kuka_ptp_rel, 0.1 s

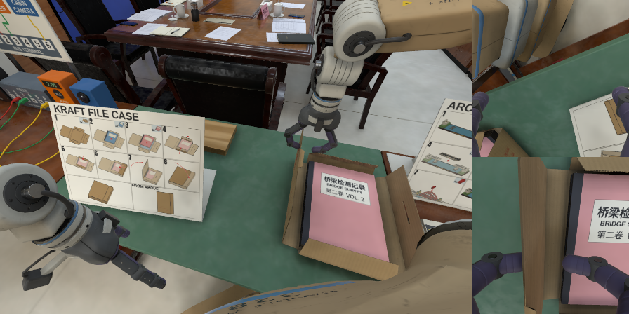R joints 123 49 -125 110 -74 16 -83, 367 -364 154, -1 0 -100, -65 -76 1, 30, tips 0 -28 130, 0 19 131. L joints 106 23 -99 129 -65 9 44, 269 97 148, -7 -24 -97, 89 42 -17, 126, tips 0 72 146, 0 -72 147. Torso joints 495. Base. Head -23 49. Camera 94 -32 562, 61 -26 -75, -39 -92 0

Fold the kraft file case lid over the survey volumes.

R: PTP_REL {A1 -0.25, A2 -0.41, A3 0.11, A4 -0.32, A5 0.14, A6 0.04, A7 0.13}
R: GRIP(25.4)
R: SET_index({index_x 0.0, index_y -1.4, index_z 0.0})
L: PTP_REL {A1 -2.24, A2 3.09, A3 0.32, A4 0.76, A5 1.87, A6 -2.20, A7 3.62}
